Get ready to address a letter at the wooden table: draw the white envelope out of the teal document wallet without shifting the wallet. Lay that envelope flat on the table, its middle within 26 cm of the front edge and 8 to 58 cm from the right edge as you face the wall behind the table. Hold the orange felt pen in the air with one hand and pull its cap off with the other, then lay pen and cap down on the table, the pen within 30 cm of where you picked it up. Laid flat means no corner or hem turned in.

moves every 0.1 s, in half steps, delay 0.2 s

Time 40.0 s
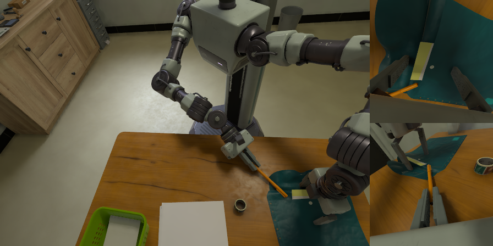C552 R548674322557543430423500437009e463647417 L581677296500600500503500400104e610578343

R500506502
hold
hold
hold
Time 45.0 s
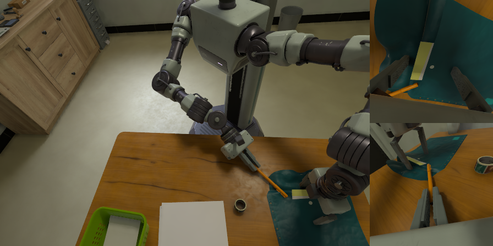C552 R548675322557543430423500437009e463648417 L581677296500600501503501400104e610578343

hold
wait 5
L501498508496500501500
L503490506486500500500
L503482506476500500500
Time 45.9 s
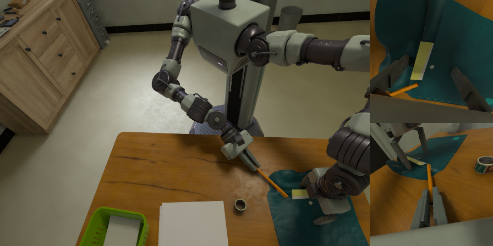C552 R548675322557543430423500436009e463648417 L581677296500600500503500400104e610578343

L501478506467500499490
L500478512461500498488
L501482516459500498475
L499488518460500500500
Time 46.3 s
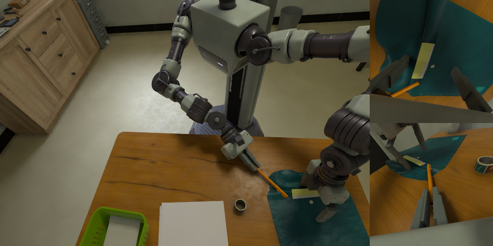C552 R548675322557543430423500436009e463648417 L581674296500599484502484401103e615573349

L499494518462500500476
L499498518462500500500
L501498516459500498482
L500498514461500498500
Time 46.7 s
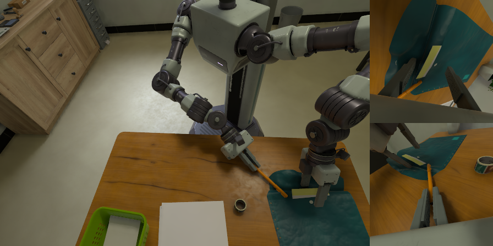C552 R548675322557543430423500436009e463648417 L581672299501590457502457410071e621570358

L500500512465500499485
L500502510470500501500
L499502508474500500500
L501500506484500499500
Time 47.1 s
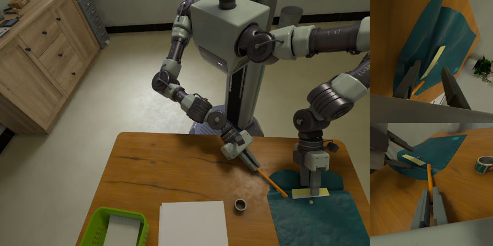C552 R548675322557543430423500436009e463648417 L581672303502574433502433426044e625573361

hold
hold
hold
hold
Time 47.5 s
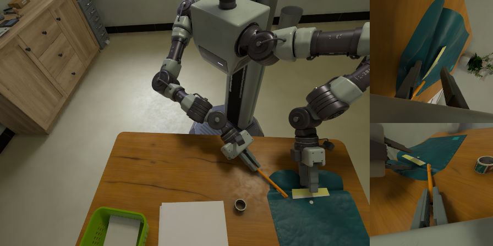C552 R548675322557543430423500436009e463648417 L581672303502567426502426433044e629579362

hold
hold
hold
hold
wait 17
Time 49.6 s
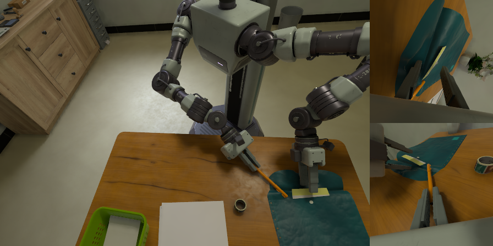C552 R548675322557543430423500436009e463648417 L581672303502567426502426433044e629579362

hold
hold
hold
hold
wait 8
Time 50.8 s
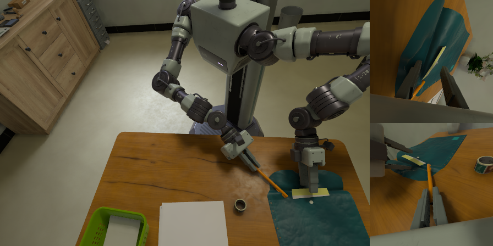C552 R548675322557543430423500437009e463648417 L581672303502567426502426433044e629579362

L499500494500500500492
L500502488500500500482
L499504484
L499504484500500500481
L500504486
L500504490500500500487
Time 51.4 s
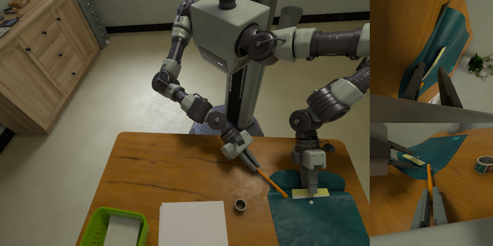C552 R548675322557543430423500436009e463648417 L581673301502567426502426433027e629580361

L501508494
L500508500498500500489
L500506502
L501504504
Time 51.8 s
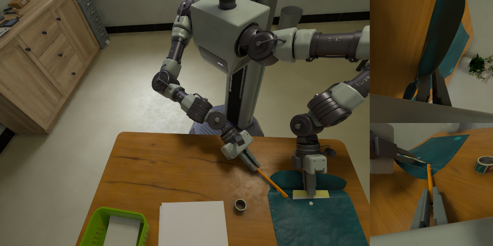C552 R548675322557543430423500436009e463648417 L581675298502567426502426433004e628582360

hold
hold
hold
L499498508502500500500
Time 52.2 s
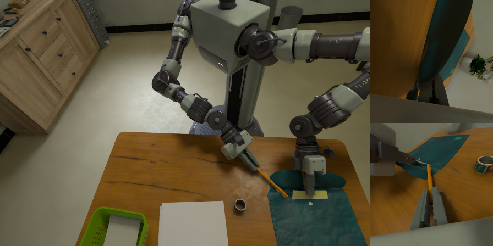C552 R548675322557543430423500436009e463648417 L581676298502567426502425433002e629583360

L500496512506500499500
L499494516508500501500
L499494518508500501500
L499494520508500501500
L501494520510500498500
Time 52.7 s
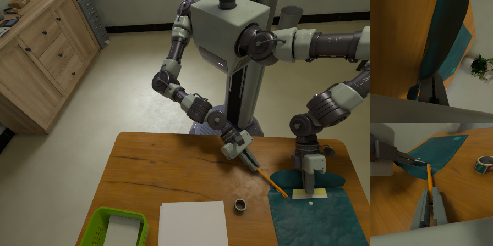C552 R548675322558543430423500436009e463648417 L581676300502569428502428431002e628581360

L501492520510500500500
L499492520508500501500
L499494518508500501500
L498496514
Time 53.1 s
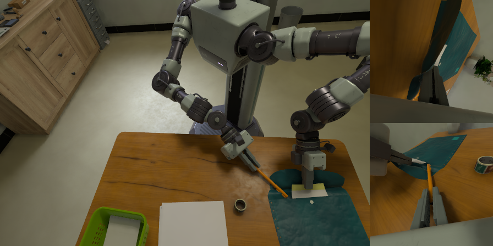C552 R548675322557543430423500436009e463648417 L581675304502574433502433426002e626577360

L499496508504500499500
hold
L500498502
hold
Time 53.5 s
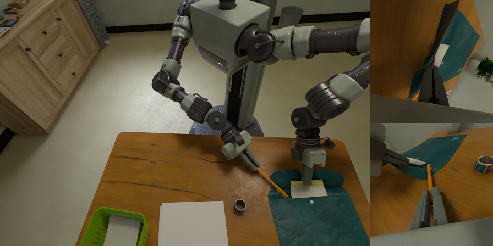C552 R548675322557543430423500436009e463648417 L581674306502577436502436423002e625574360

hold
L500498502
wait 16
R500500502502500502500 L499496506502500502500
L500496514506500501500
R500500502503500504500 L500492524514500502500
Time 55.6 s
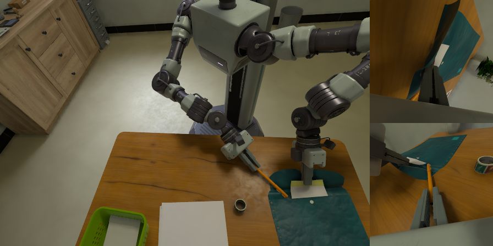C552 R548675322557543430423500436009e463648417 L581674306502577436502436423002e625574360

L501490534521502503500
R501500504502500502500 L501488544527502506500
L501486555533502507500
L502484561536504508500e505468542
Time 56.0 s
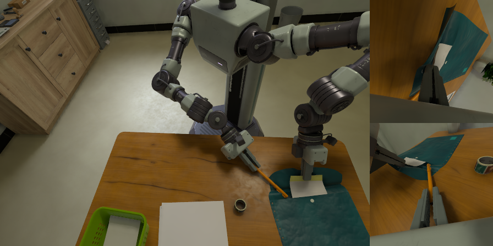C552 R548675322557544431423500436009e463647417 L581673310501582443502443418002e624570363

L500482565536504510500e509474545
L500480565534504513500
L500480565533504515500
L500478565529504518500
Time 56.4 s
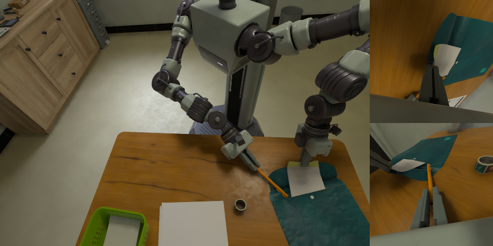C552 R548675322557544431423500436009e463647417 L581670322494593464503464407002e625562372

L500476563527504518500
L498474561523504519500
L497472559519504519500
L499470557513502520500e522510563
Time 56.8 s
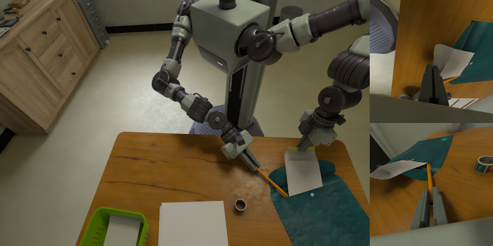C552 R548675322557544431423500436009e463647417 L581665336481597487503487401002e628558383

L499468555511502518500e535530567
L498466553509502517500e555574566
L498462551508504515500e566608556
L497460547508506515500e557616542
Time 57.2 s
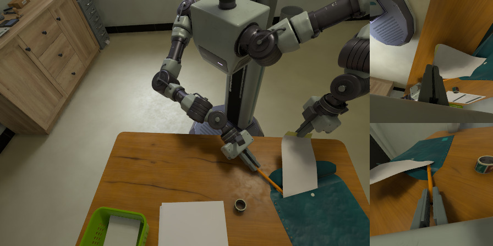C552 R548675322557544431423500436009e463647417 L581659348468595496503497400002e632560397

L497456543508508513500e540598524
L498454539506508511500e523572515
L497454535506508509500e515550506
L498462529505508507500e508530501
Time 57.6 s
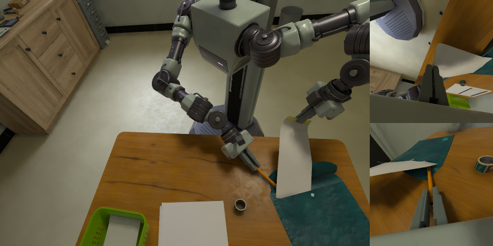C552 R548675322557544431423500436009e463647417 L580650357459591501499501400002e644581408

L499474518503506504500e503516495
L500486510
hold
hold
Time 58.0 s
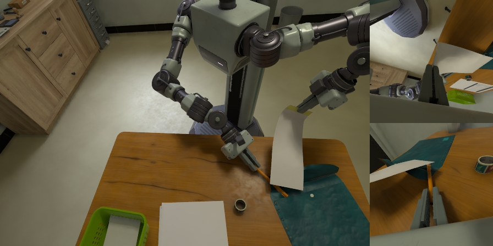C552 R548675322557544431423500436009e463647417 L580644362455589505494503400002e646589410

hold
hold
hold
L498500500
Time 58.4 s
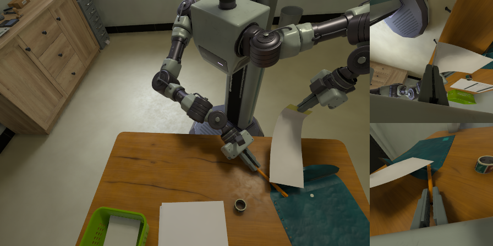C552 R548675322557544431423500436009e463647417 L580643362455589506494503400002e646589410

hold
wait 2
L502490498498500498500
L501480494493500495500
R498490502 L502464486489502492500
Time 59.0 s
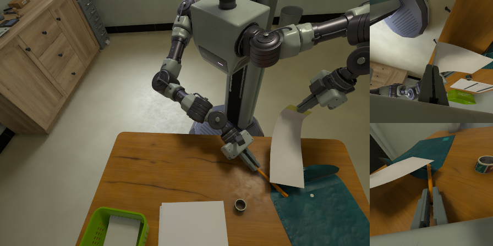C552 R548675322557544431423500436009e463647417 L580644361455589506494503400002e646589409

R498478502 L503452479484502488500
R500460502 L502444473480500487500e487460494
R500450502 L502444473479500485500e489464492
R495446505 L504444471479500485500e486462490
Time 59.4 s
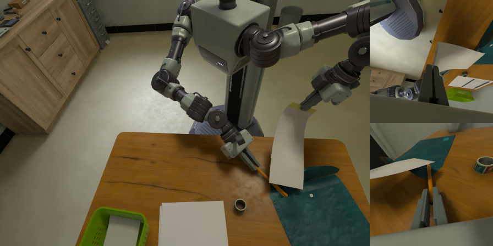C552 R548673322557545431423500436009e462646416 L580637358460592499493496400002e644583409

R481450509 L504442471479500485500e485460492
R454466517498500498500 L500442472478500487500e485464492
R427478526 L496440472478504487500e485464492
R404486535495500497500 L488444474478510489500e484466490
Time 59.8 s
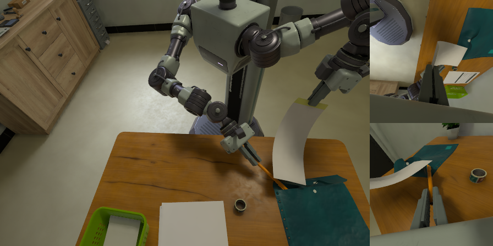C552 R546664322557545431423500436009e460640415 L581626352470594486493483402002e641574408

R395486539495500497500 L478448473476518492500e486472490
R391488540495500497500 L466460477477526496500e494488485
R393488539497500496500 L459474484480532501500
R391490540497500496500 L454488489485536504500
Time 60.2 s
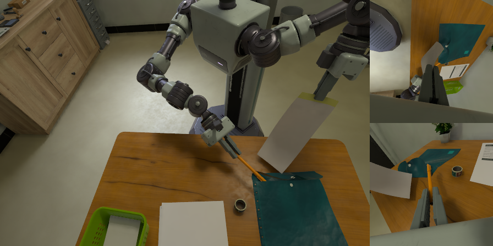C552 R528660329557542429422500437009e445641424 L578614346476593472484468407002e637567406

R391488540495500497500 L452494493489538506500
R389488540495500497500 L449498498489540506500
R389488540495500497500 L451498500489540508500
R391488540495500497500 L453498499491540507500
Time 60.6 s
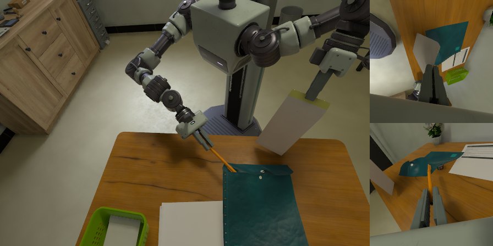C552 R506658336558539428422500437009e430641438 L569611342467589469463458417002e638569401

R393486537495500497500 L453498499491538507500
R391488538495500497500 L453498499489538508500
R393488537 L453498499489538508500
R404490535497500496500 L455498499491540506500
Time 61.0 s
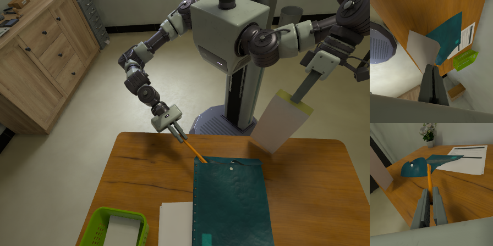C552 R483656344558536427422500438009e419640454 L559611342455585474444450434002e639574393

R422490529 L456498501491540506500
R447494521498500498500 L456498501489538508500
R468496513 L456498501489538508500
R487498508 L456498501489538508500
